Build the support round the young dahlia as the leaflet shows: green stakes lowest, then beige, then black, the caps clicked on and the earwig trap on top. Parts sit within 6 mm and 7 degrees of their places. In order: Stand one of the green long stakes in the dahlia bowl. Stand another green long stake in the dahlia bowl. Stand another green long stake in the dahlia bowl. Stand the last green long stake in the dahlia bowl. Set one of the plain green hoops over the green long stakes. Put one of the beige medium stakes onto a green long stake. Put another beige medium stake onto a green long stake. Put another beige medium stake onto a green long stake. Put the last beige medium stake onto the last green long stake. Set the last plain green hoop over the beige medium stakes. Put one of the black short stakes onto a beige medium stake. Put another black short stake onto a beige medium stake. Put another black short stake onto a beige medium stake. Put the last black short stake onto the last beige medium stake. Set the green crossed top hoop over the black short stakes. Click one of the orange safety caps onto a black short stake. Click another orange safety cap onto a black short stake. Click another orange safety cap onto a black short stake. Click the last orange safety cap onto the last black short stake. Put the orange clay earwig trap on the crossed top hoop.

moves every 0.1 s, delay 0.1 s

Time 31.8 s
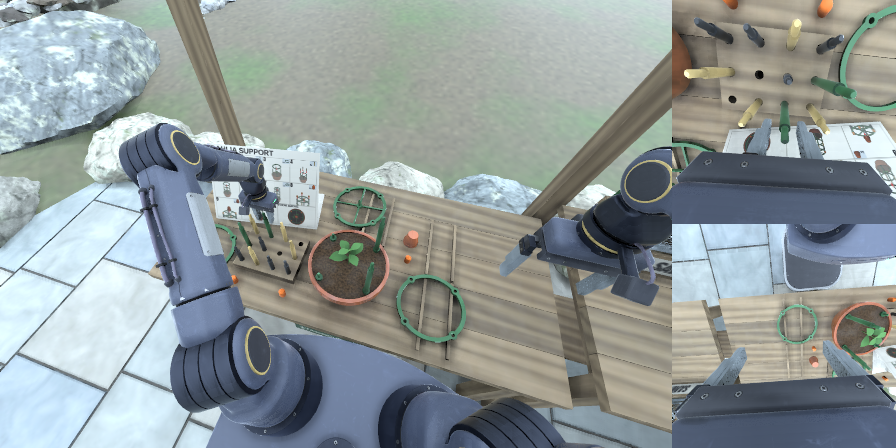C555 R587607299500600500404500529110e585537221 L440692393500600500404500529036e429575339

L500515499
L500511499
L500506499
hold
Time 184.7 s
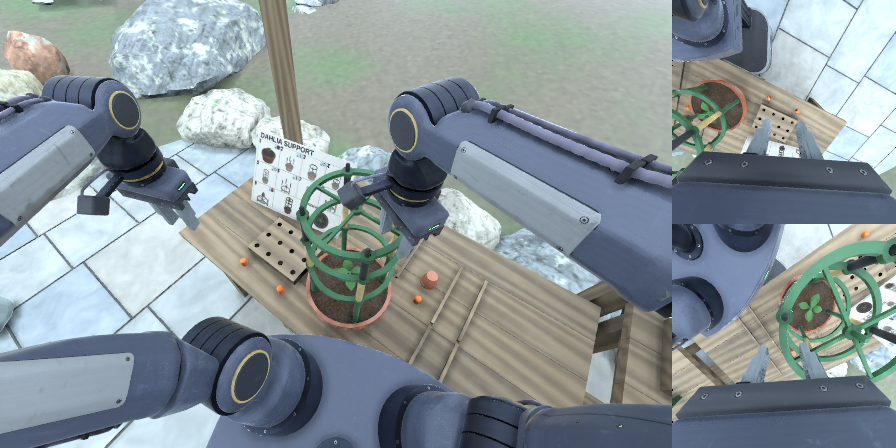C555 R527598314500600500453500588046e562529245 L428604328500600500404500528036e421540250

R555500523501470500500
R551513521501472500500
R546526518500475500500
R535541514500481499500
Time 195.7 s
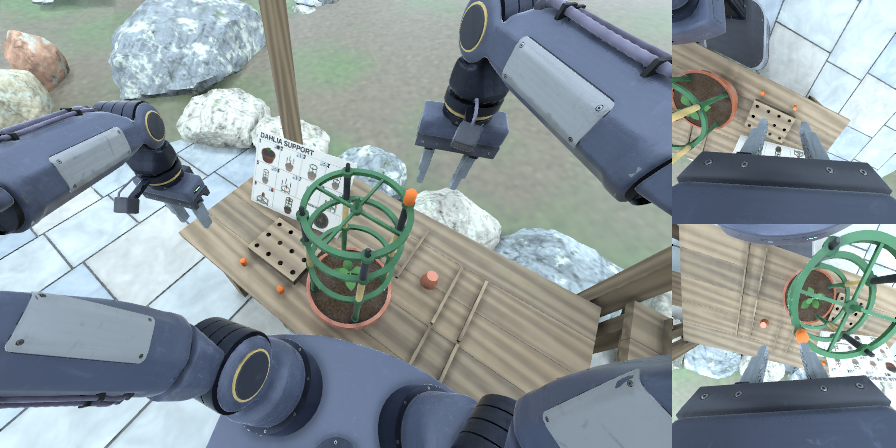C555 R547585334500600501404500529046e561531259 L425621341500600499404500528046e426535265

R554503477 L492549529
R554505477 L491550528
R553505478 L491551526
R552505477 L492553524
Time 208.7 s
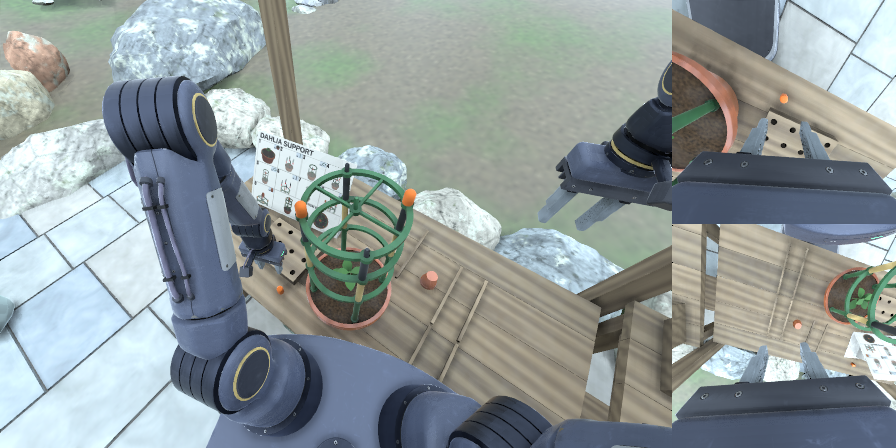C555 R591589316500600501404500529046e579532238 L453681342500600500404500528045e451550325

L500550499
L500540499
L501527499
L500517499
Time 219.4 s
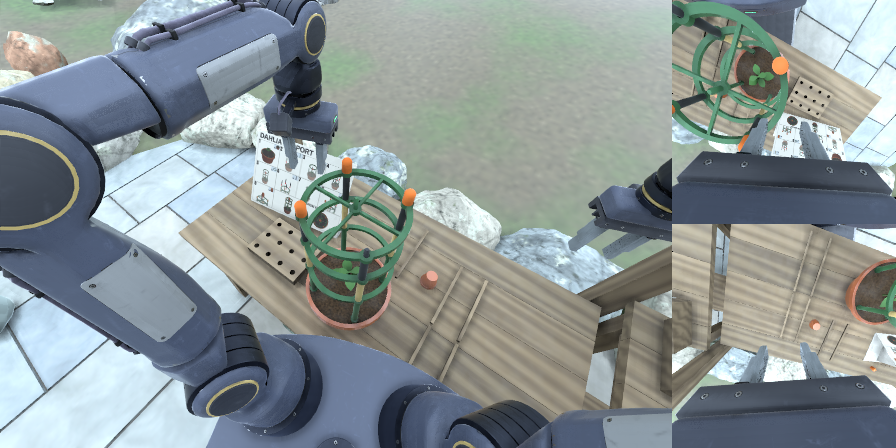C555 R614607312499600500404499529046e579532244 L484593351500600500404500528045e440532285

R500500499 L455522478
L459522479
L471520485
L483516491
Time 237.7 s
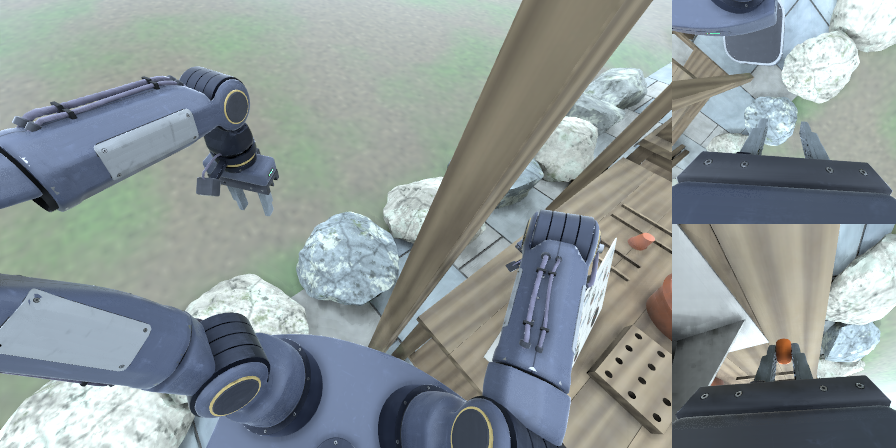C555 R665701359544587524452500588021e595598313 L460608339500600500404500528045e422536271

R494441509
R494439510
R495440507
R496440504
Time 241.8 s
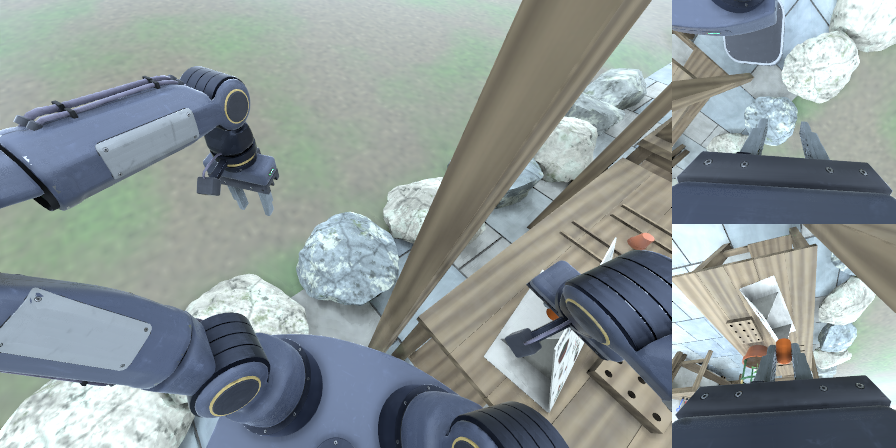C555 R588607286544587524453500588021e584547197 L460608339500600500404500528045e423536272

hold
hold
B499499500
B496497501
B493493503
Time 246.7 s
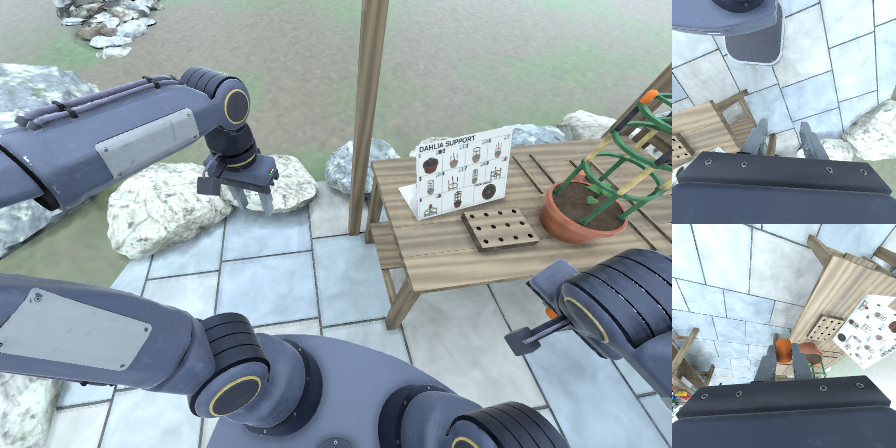C555 R588607286544587524453500588021e584547198 L460608339500600500404500528045e423536272

B503491502
B505487503
B507483504
B508478506
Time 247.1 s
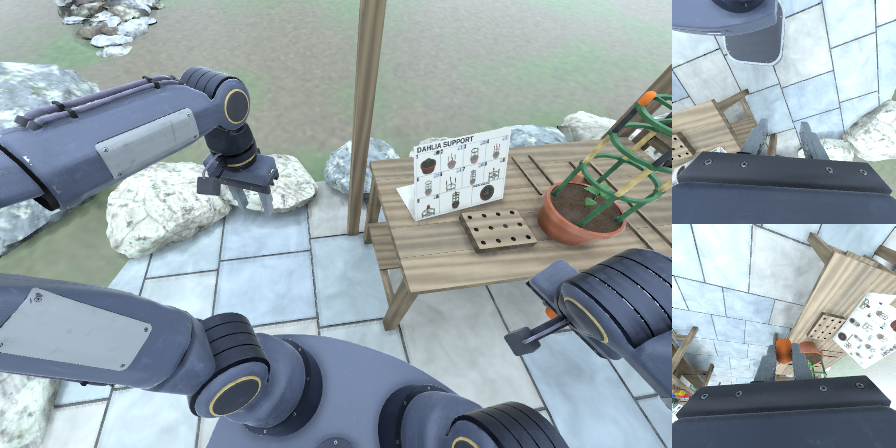C555 R588607286544587524453500588021e583547198 L460608339500600500404500528045e422536272

B509474507
B511470508
B513466509
B514463510
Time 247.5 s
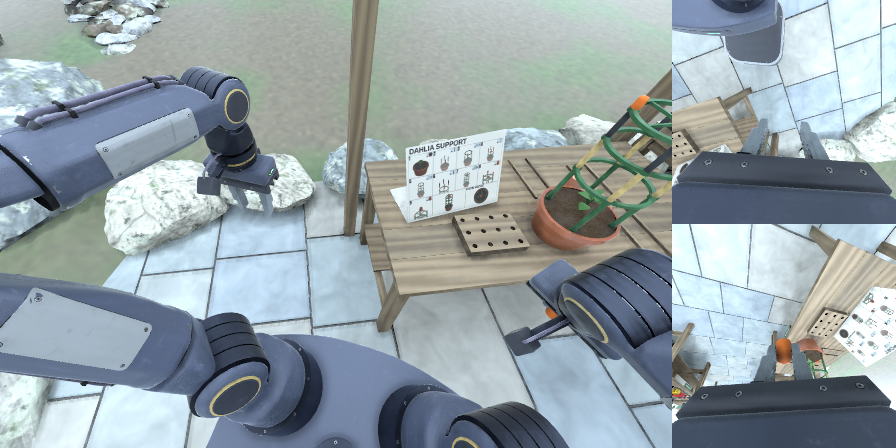C555 R589607286544587524453500588021e585547198 L460608339500600500404500528045e423536272

B515459510
B517455511
B518453512
B519450513
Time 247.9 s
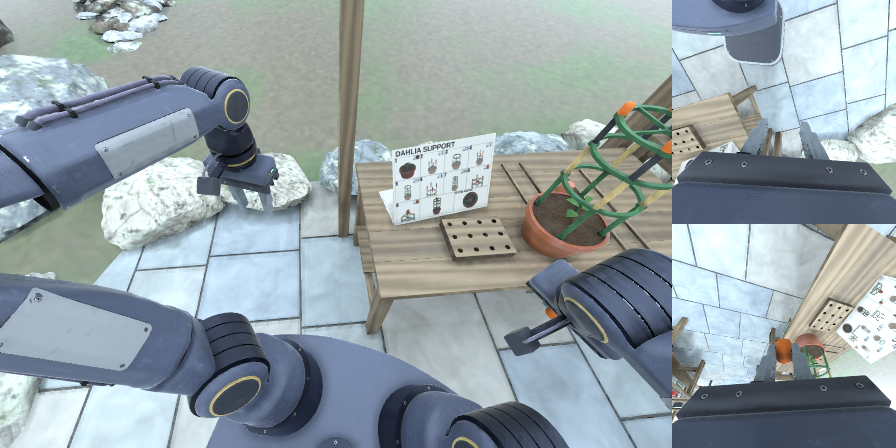C555 R588607286544587524453500588021e584547198 L460608339500600500404500528045e423536272

B520446514
B521444515
B522441516
B522441516
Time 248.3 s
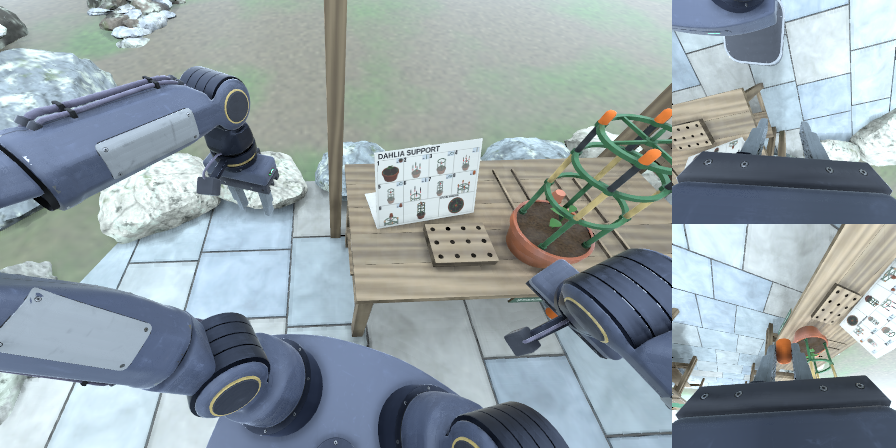C555 R588607286544587524453500588021e580547197 L460608339500600500404500528045e419536272

B524436516
B524436516
B526433518
B526433518
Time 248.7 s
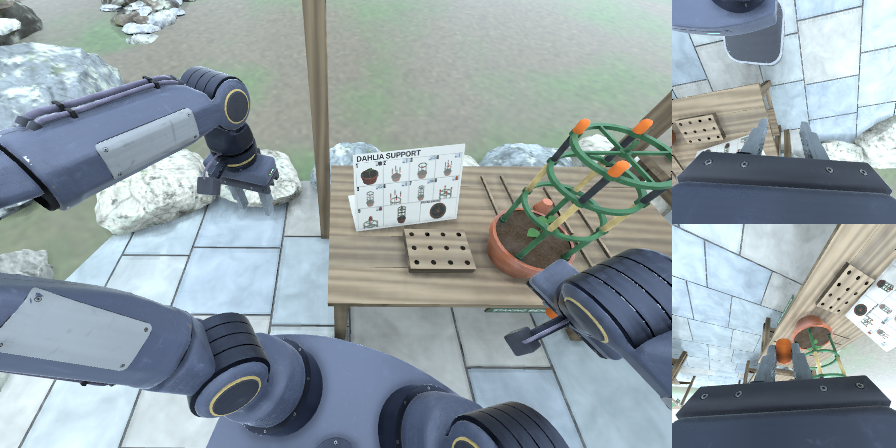C555 R588607286544587524453500588021e584547198 L460608339500600500404500528045e423536272

B526432518
B526430518
B526432518
B526431518
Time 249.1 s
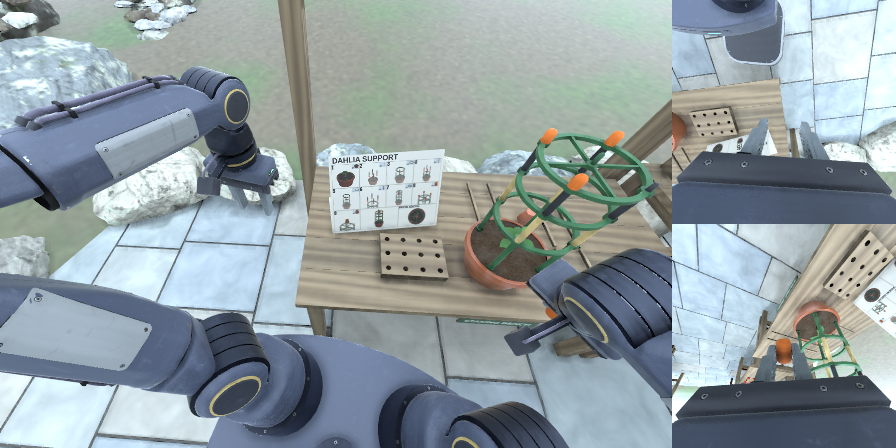C555 R588607286544587524453500588021e579547197 L460608339500600500404500528045e419536272

B526432517
B526432518
B526432518
B525433517
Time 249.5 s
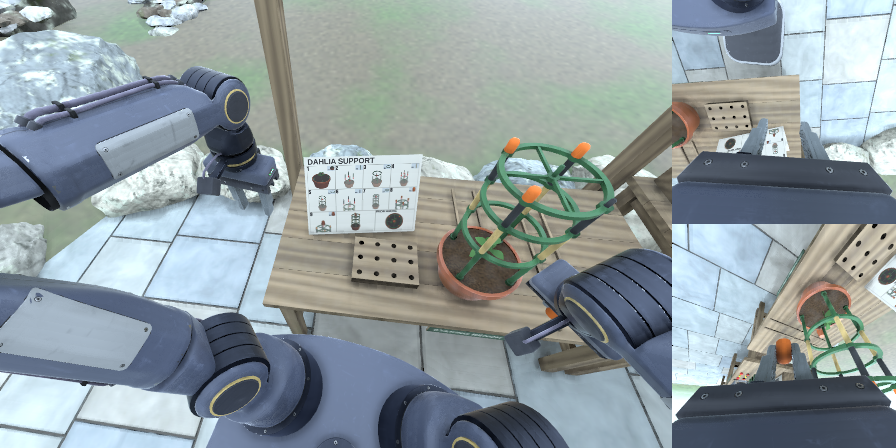C555 R588607286544587524453500588021e580547197 L460608339500600500404500528045e419536272

B525435517
B525436517
B524438516
B523439516
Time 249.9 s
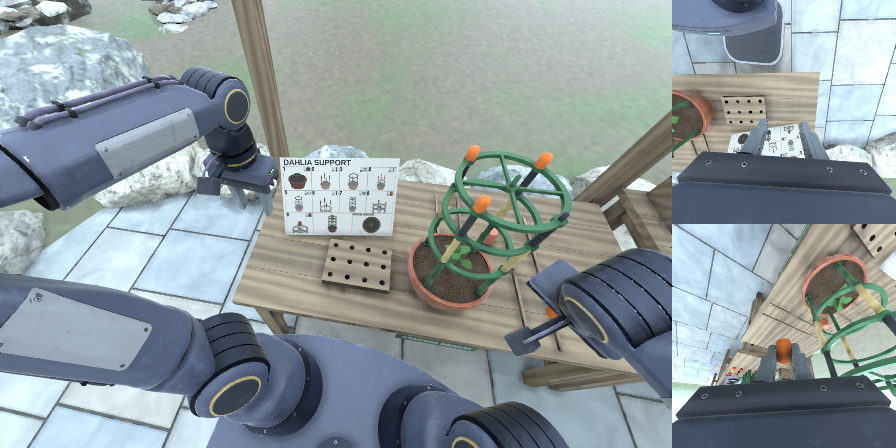C555 R588607286544587524453500588021e580547197 L460608339500600500404500528045e419536272

B522441516
B521444515
B519448513
B519449513
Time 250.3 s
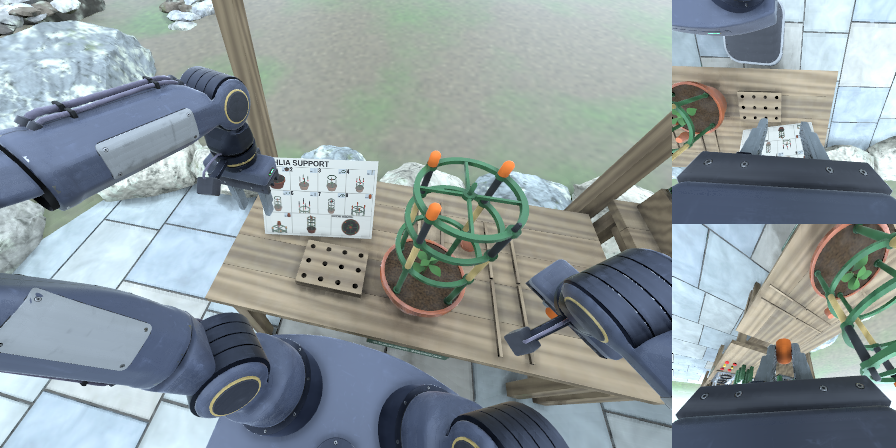C555 R588607286544587524453500588021e583547198 L460608339500600500404500528045e422536272

B518452513
B517456512
B515459511
B514463509
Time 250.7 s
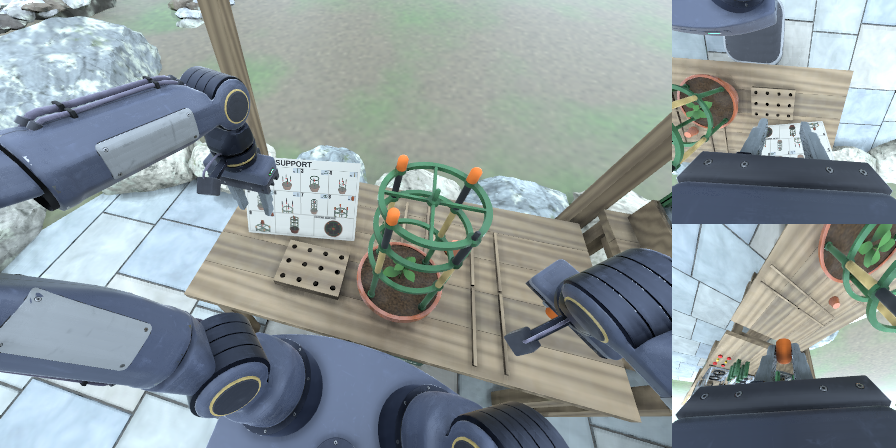C555 R588607286544587524453500588021e581547197 L460608339500600500404500528045e420536272

B513465509
B511470508
B509474507
B508478505
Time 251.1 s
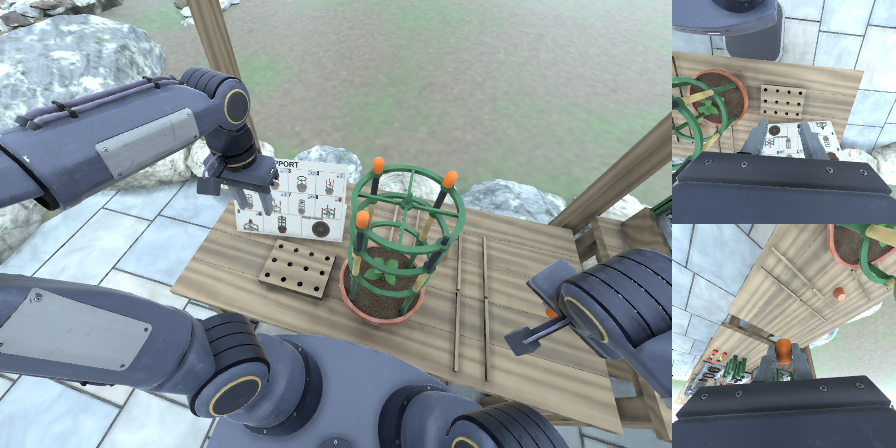C555 R588607286544587524453500588021e582547198 L460608339500600500404500528045e421536272

B507482504
B505486504
B503491503
B502495501
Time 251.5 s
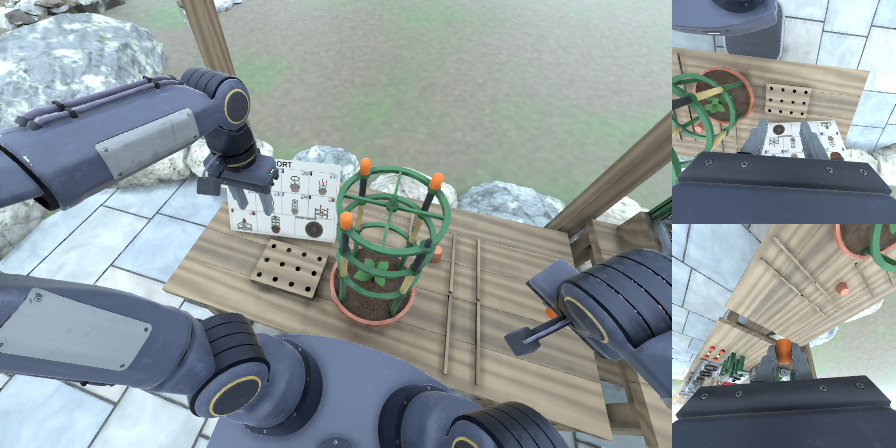C555 R588607286544587524453500588021e583547198 L460608339500600500404500528045e422536272

hold
hold
hold
hold
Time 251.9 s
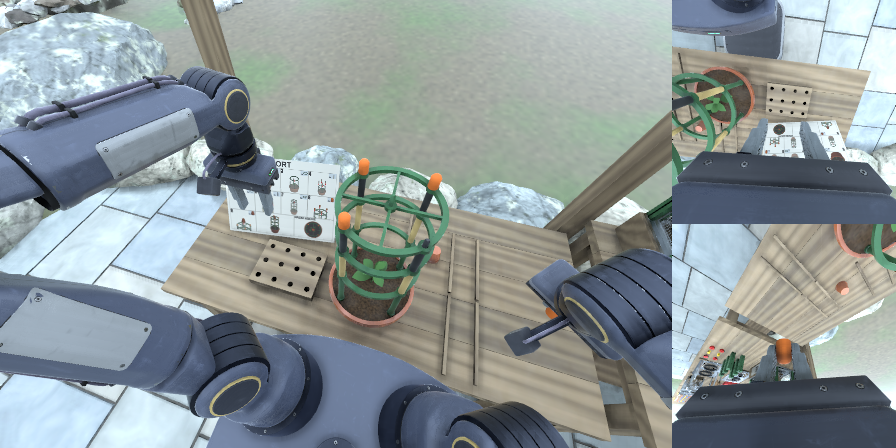C555 R588607286544587524453500588021e584547198 L460608339500600500404500528045e423536272

hold
R492491504500496500500
R483482510500492500500
R470479517500486500500
R459479524500481500500
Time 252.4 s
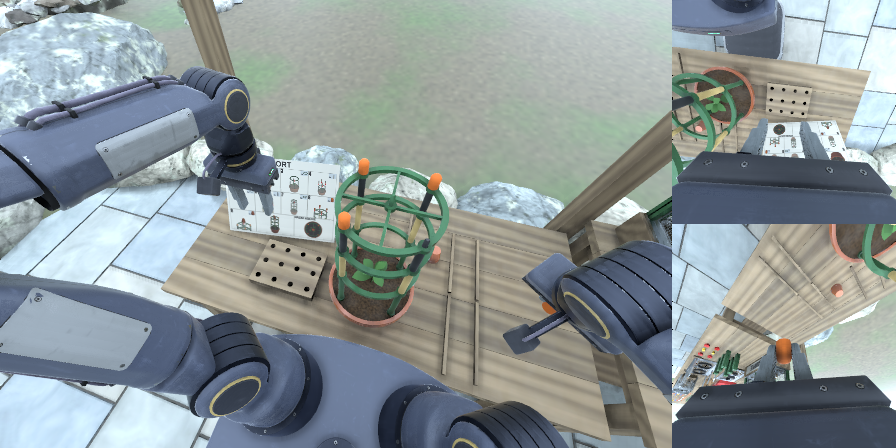C555 R586605288543587526449500586021e585546199 L460608339500600500404500528045e423536272

R452480528500478500500
R450481529500477500500
R450481528500476501500
R451481527500476501500
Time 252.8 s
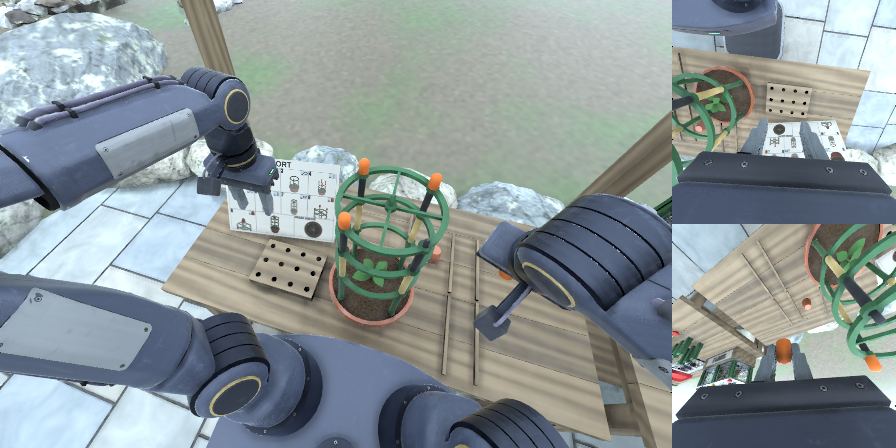C555 R565594300533587538423501564021e587541211 L460608339500600500404500528045e423536272

R453483526501478500500
R459488523501481500500
R471498516500486501500
R483508508500492501500
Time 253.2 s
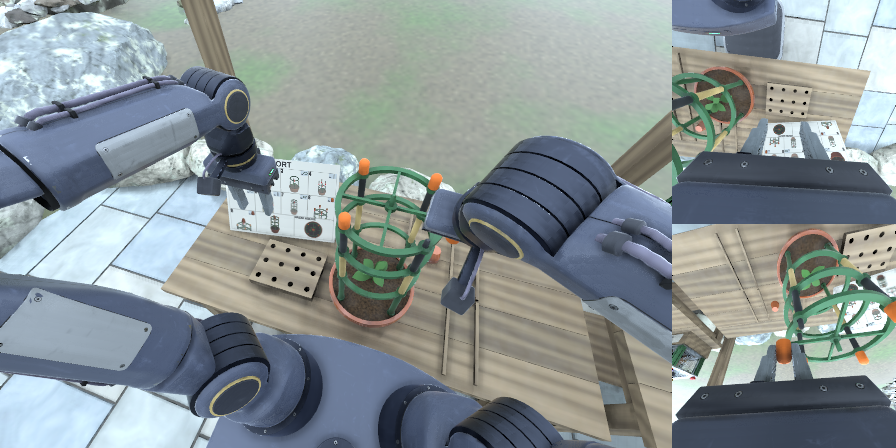C555 R545587312519587546407501536021e585536225 L460608339500600500404500528045e423536272

R494513502
R499513500501499500500
R501508499
hold
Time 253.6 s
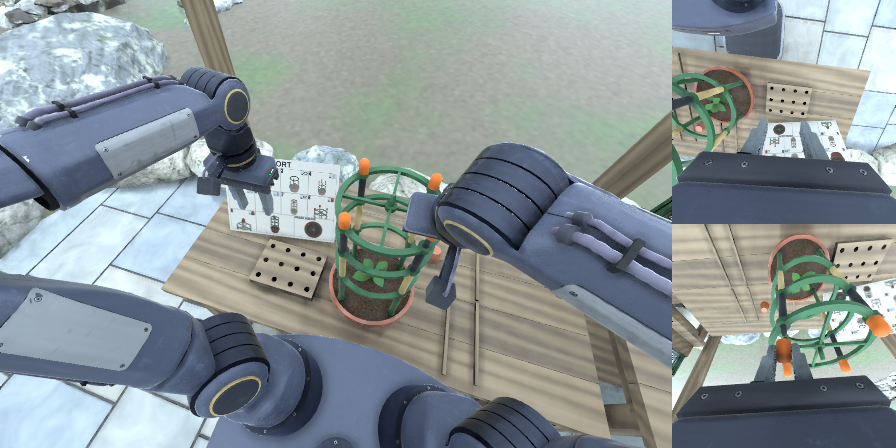C555 R540592314514587548404500529021e584535228 L460608339500600500404500528045e423536272

hold
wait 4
R501499498
hold
hold
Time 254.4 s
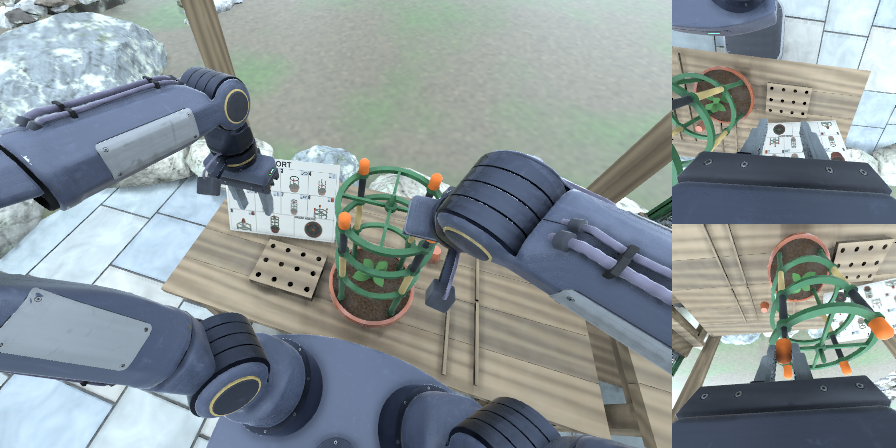C555 R540593314514586548404500529021e584535228 L460608339500600500404500528045e423536272

hold
R499501500
R498503500
R499504499
R500505499
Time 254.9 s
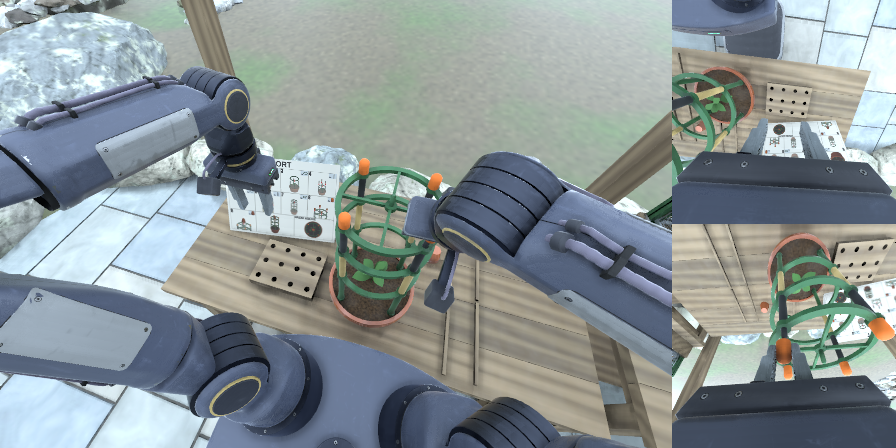C555 R540593314514587548404500529021e584535228 L460608339500600500404500528045e423536272

R500505499
R500505499
R500505499
R500505499
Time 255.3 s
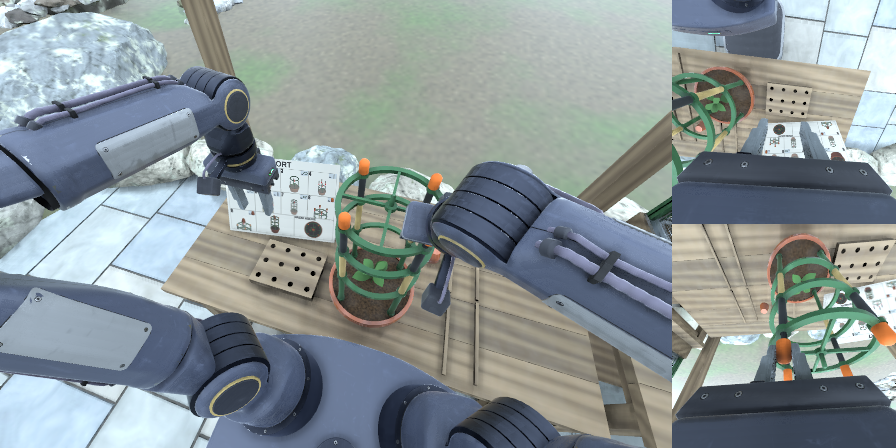C555 R540596314514586548404500529021e583535228 L460608339500600500404500528045e423536272

R500504499
R500505499
R500505499
R500505499
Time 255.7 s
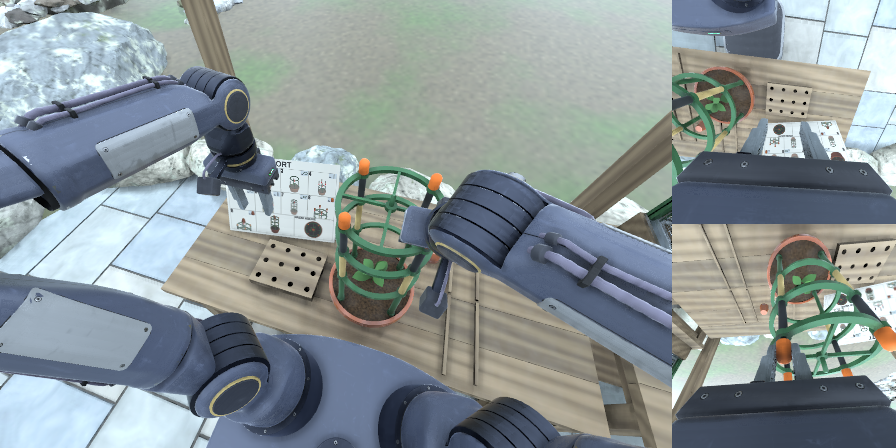C555 R540598314514586548404500529021e583535229 L460608339500600500404500528045e423536272

R500505499
R500504499
R501504499
hold
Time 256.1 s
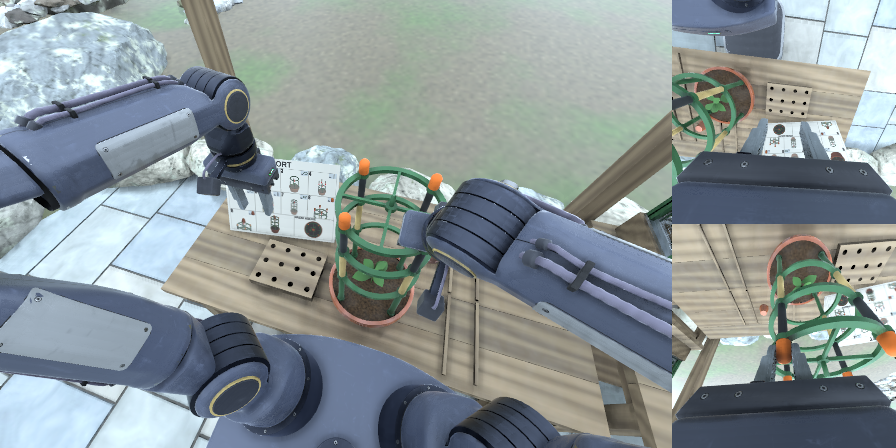C555 R540600314514586548404500529021e583534229 L460608339500600500404500528045e423536272

hold
R501502499
R501501499499500500526
hold
hold
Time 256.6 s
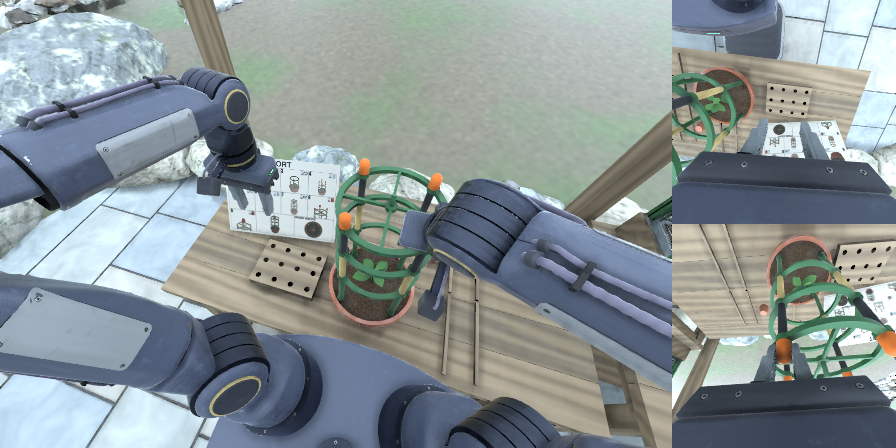C555 R540600314514586548404500529022e583535229 L460608339500600500404500528045e423536272

R500500500
hold
hold
R500499499
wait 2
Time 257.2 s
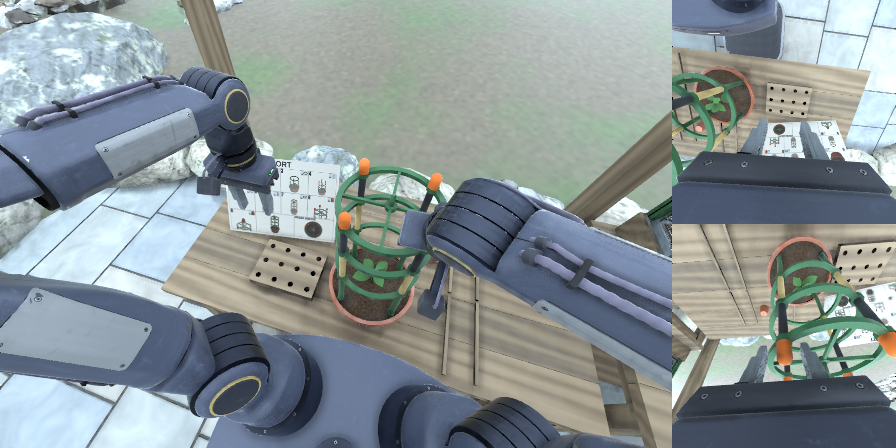C555 R540600314514587548404500529047e583534229 L460608339500600500404500528045e423536272

R500486499500500500536
R501474500
R507475507499498500500
R514482516498495500500
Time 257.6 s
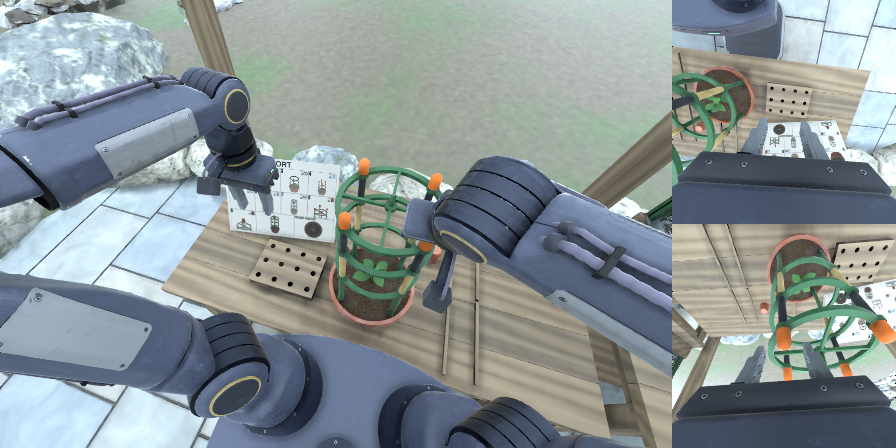C555 R540593315514587548404500528061e583535228 L460608339500600500404500528045e423536272

R525490530496492500500
R534496541495490500500
R538500546495489500500
R540500547494488500500
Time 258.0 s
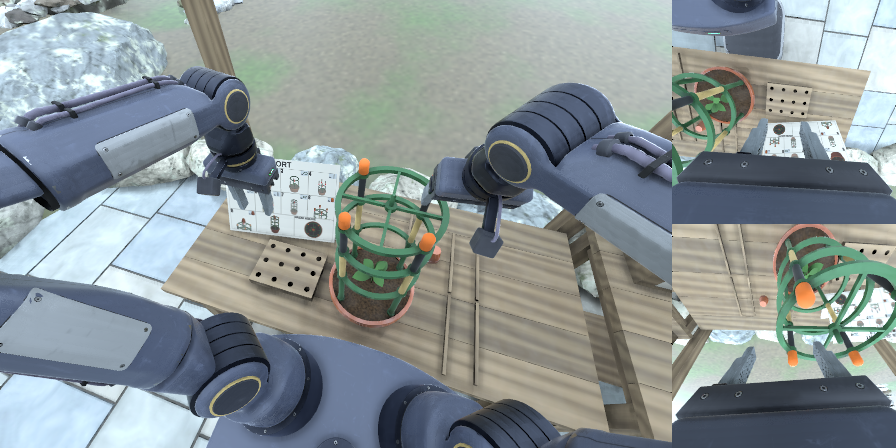C555 R550589327509589544402501518083e582534232 L460608339500600500404500528045e423536272

R539502546494488500500
R539506546495488500500
R537518543496489500500
R534530540496490500500
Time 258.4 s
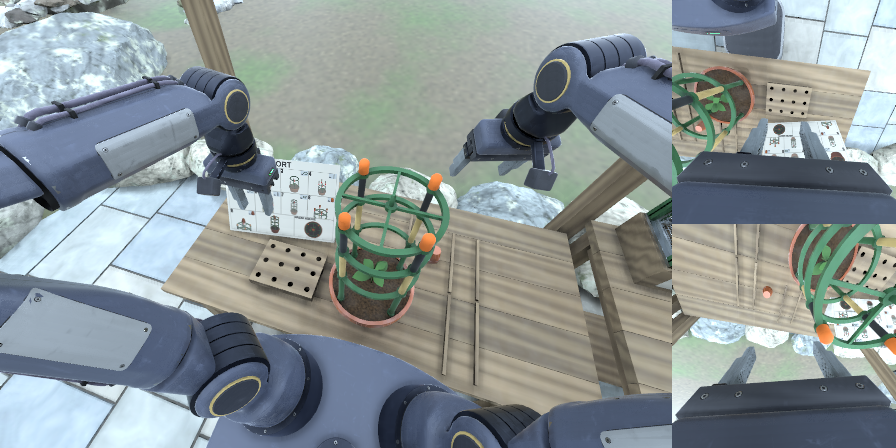C555 R570592350500594535400501497083e581533249 L460608339500600500404500528045e423536272

R528541532496492499500
R522550525497493499500
R517555520498494500500
R514558517499495500500
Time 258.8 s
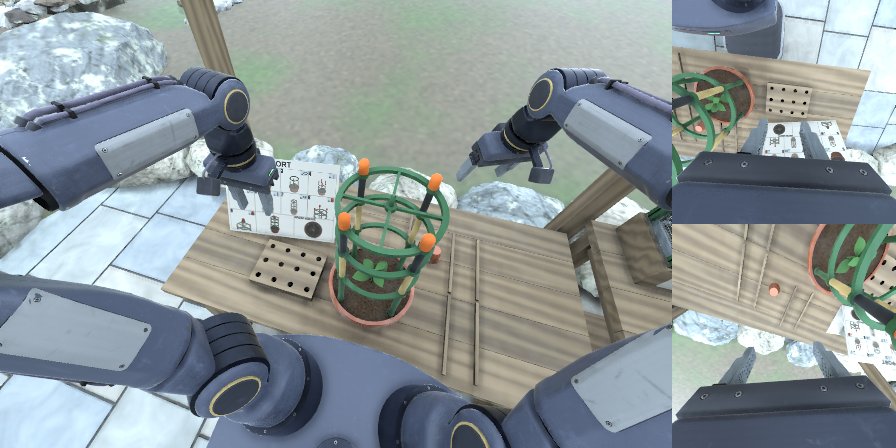C555 R581608363497596529401501486083e583539268 L460608339500600500404500528045e422536271

R511559513499496500500
R509562510499497500500
R507563508
R505562506500499500500
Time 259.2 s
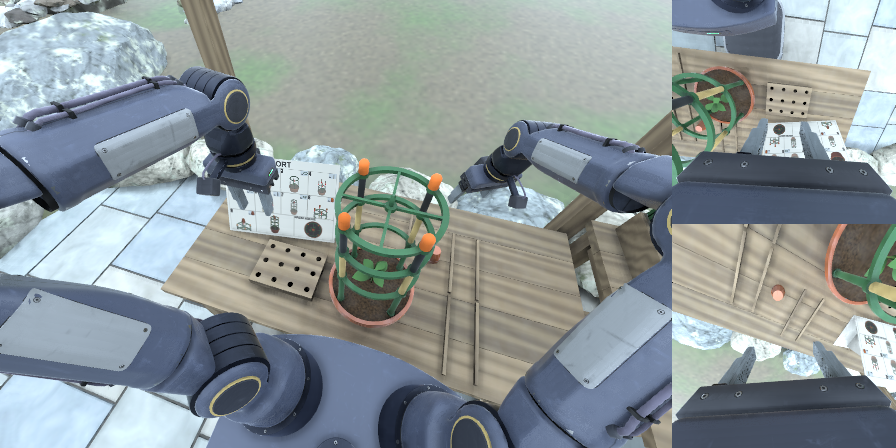C555 R587635370495596526402500480083e588548282 L460608339500600500404500528045e422536271

R504564504500498500500
R504563503500498500500
R503561503
R501563502
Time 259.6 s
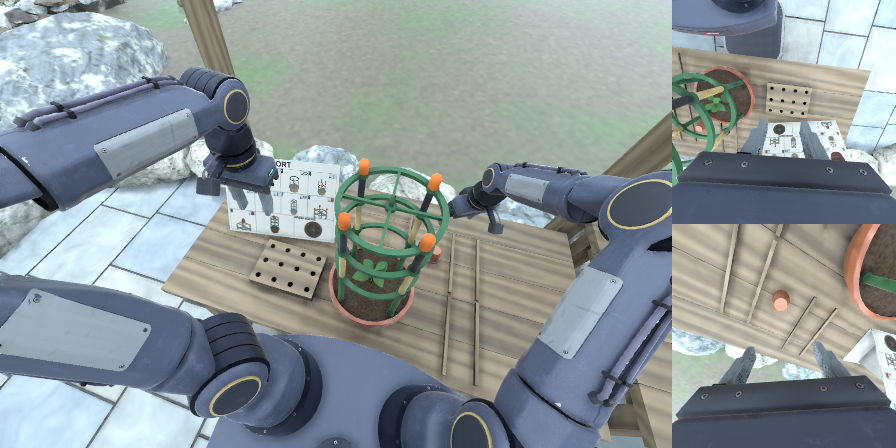C555 R589667373494597525403500477083e592560294 L460608339500600500404500528045e422536271

R501562501500500500500
R501560500
R500555499
R499546499
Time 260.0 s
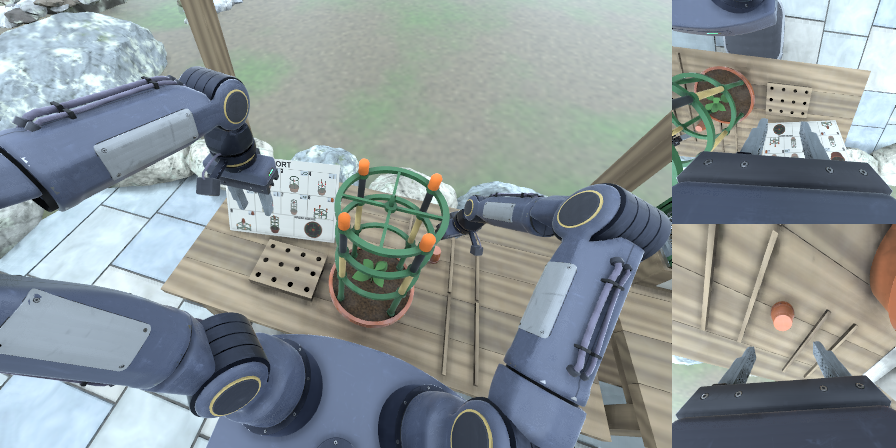C555 R590695373494597525403499477083e594577306 L460608339500600500404500528045e422536271

R500530499
R500519499
R500507500
hold
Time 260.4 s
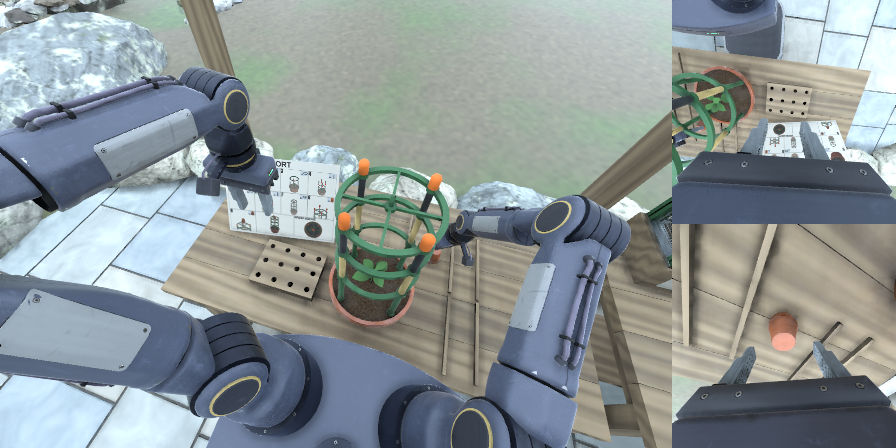C555 R590707373494597525403500477083e594588310 L460608339500600500404500528045e422536271

hold
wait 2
R500505499
R500510499
R500512499
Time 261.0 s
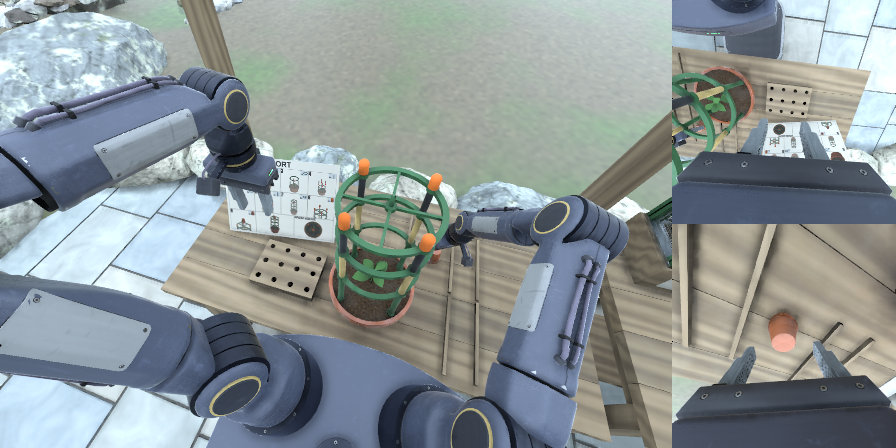C555 R590708373494597525403500477083e594589311 L460608339500600500404500528045e422536271

R500511500
R500512500
R500512500
R499512500
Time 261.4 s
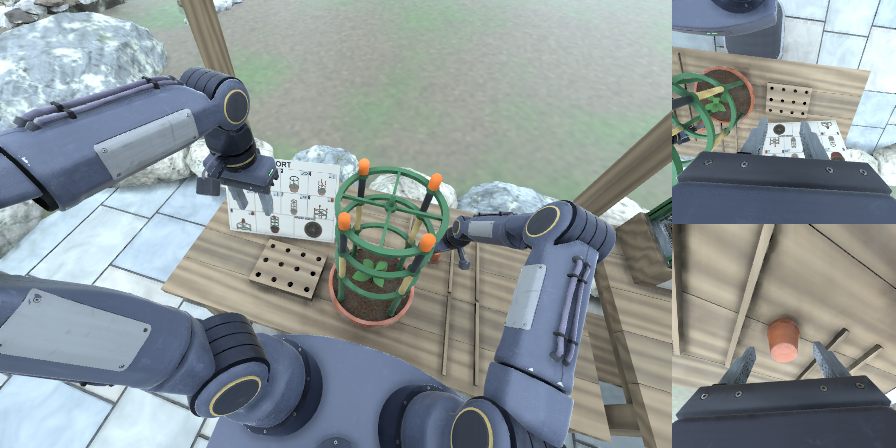C555 R590713374494597525403500477083e594594312 L460608339500600500404500528045e422536271

R500511500
R500511499
R500511499
R500512499
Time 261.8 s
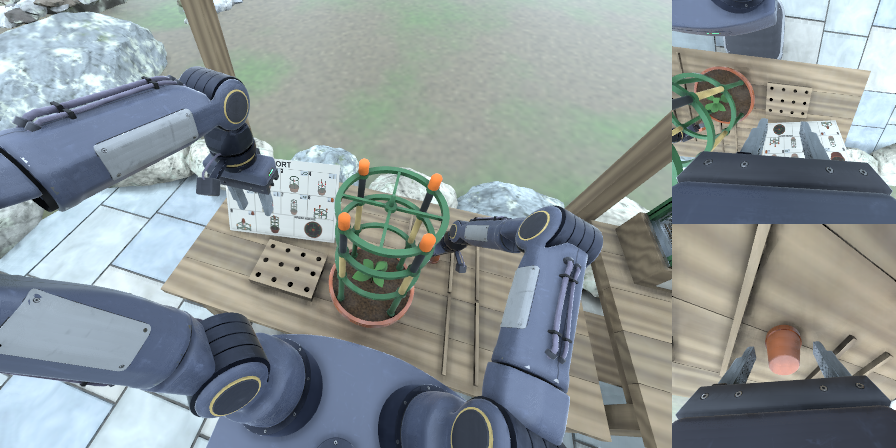C555 R590718374494597525403500477083e594599313 L460608339500600500404500528045e422536271

R500510499
R500505499
R500501499500499499500
hold
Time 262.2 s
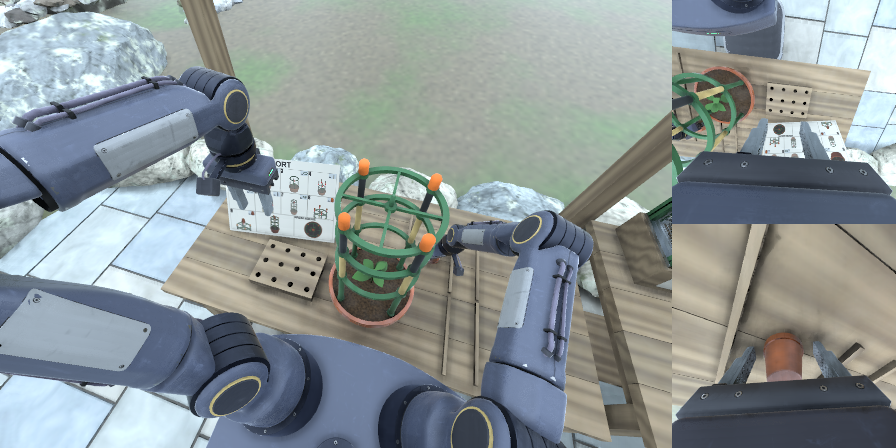C555 R590723374494597525403500477083e594602314 L460608339500600500404500528045e422536271

R499499500500500500460
R500499500500500500460
R500499499500500500460
hold
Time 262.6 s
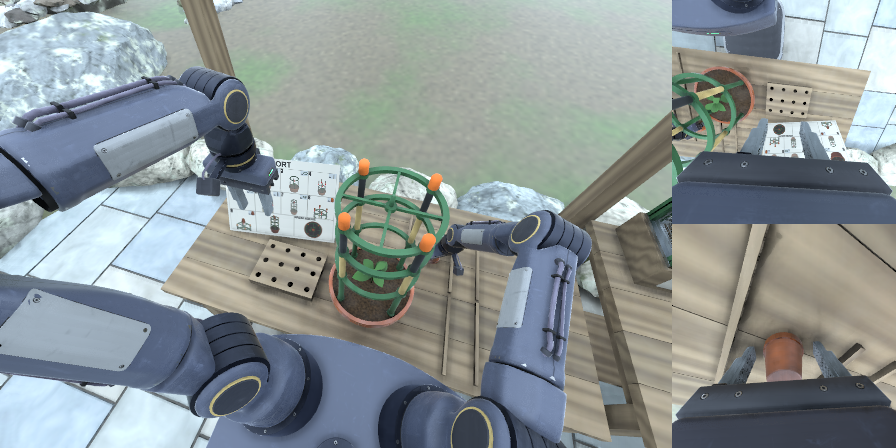C555 R590723374494597525403500476083e594602314 L460608339500600500404500528045e422536271

hold
R500499500500500500460
R500499500500500500460
R500500499500500500490
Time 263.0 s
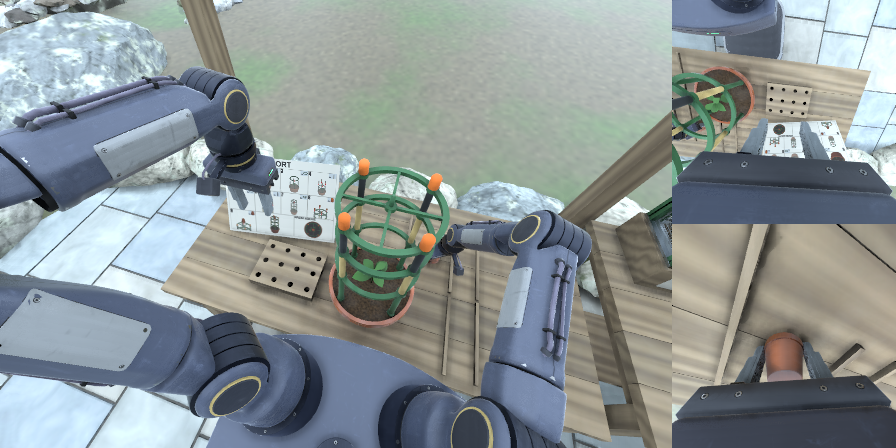C555 R590723374494597525403500476053e594602314 L460608339500600500404500528045e422536271

R500500499500500500490
R500500499500500500490
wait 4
R500486499
R500470499
R500452500
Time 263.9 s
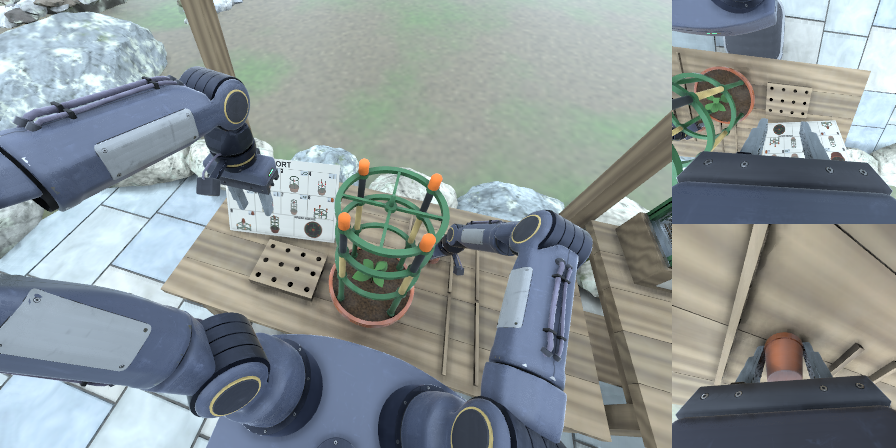C555 R590722374494597525403500476053e594601314 L460608339500600500404500528045e422536271

R499443499
R499437500
R499435499
R498436498
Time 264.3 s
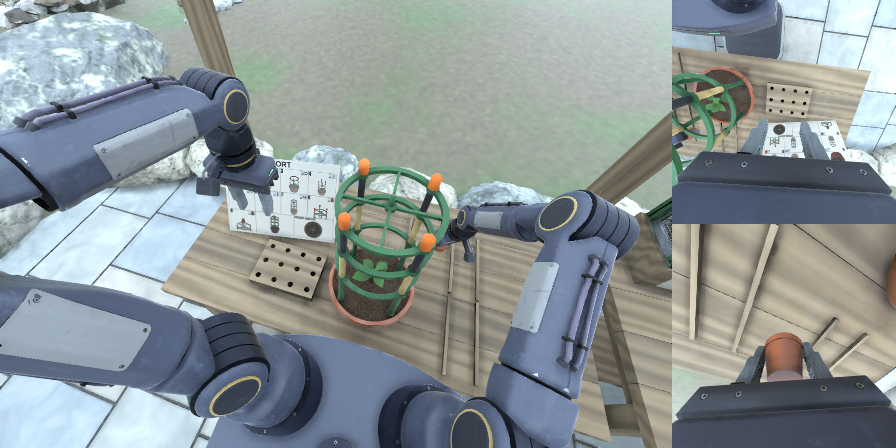C555 R590702374494597525403501476053e593582308 L460608339500600500404500528045e422536271

R497438498500501501500
R497437499
R496436498
R496436497500501500500
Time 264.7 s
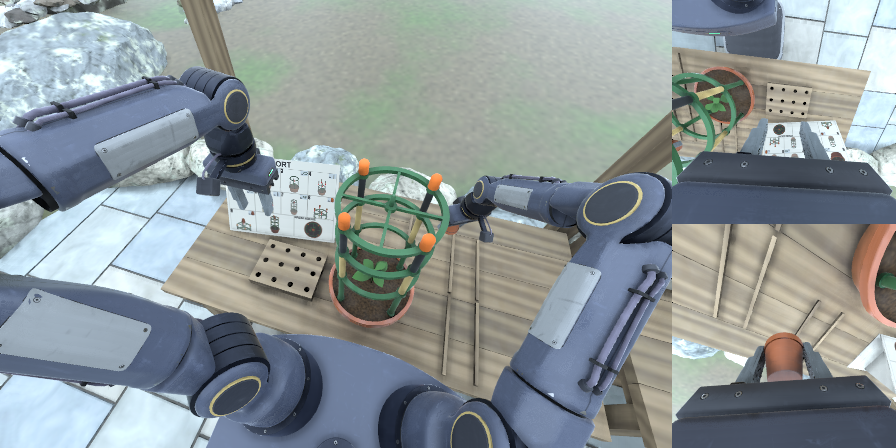C555 R589671373494597525403500477053e591564298 L460608339500600500404500528045e422536271

R495438496
R494437496500501500500
R492438495500502500500
R491437495500502500500
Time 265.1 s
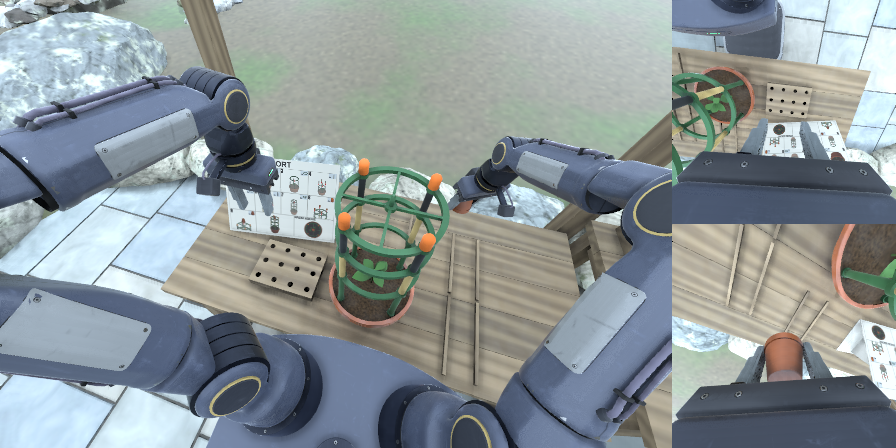C555 R587643372495597525402500479053e588551287 L460608339500600500404500528045e422536271

R489438493499502500500
R487440492499503500500
R485439490500504500500
R481442487500505500500
